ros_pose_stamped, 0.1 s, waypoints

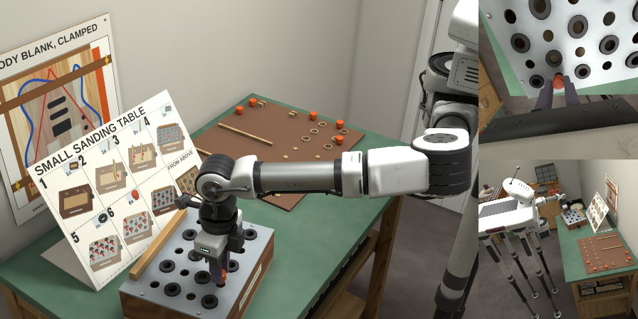R 480 522 979, 0 0 -100, 20 -98 0, 21. Base. Camera 19 1117 1758, 47 -68 -57, -82 -57 0
pose: {position: {x: 0.4796, y: 0.5223, z: 0.9795}, orientation: {x: 0.995, y: 0.099, z: 0.000, w: 0.000}}
gripper: {position: 0.0215}
base: {forward: 0.0000, left: 0.0000, turn_left: 0.000}

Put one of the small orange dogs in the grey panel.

pose: {position: {x: 0.4801, y: 0.5215, z: 0.9718}, orientation: {x: 0.995, y: 0.099, z: 0.001, w: 0.000}}
gripper: {position: 0.0000}
base: {forward: -0.0007, left: -0.0001, turn_left: 0.000}
